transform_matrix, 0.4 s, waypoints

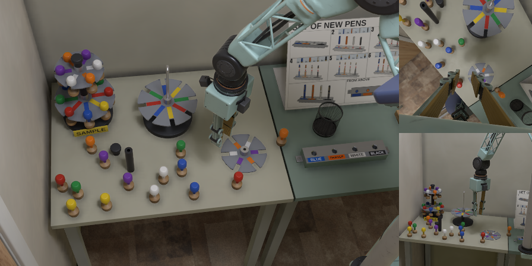R 456 498 971, 1 1 -100, 70 -71 0, 40. Camera -424 761 2296, 55 -12 -82, -15 -99 5
matrix: 0.709 0.705 0.013 0.456 0.705 -0.710 0.009 0.498 0.015 0.003 -1.000 0.971; gripper: 0.040

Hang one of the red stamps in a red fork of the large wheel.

matrix: 0.745 0.667 -0.002 0.380 0.667 -0.745 0.000 0.449 -0.002 -0.002 -1.000 0.898
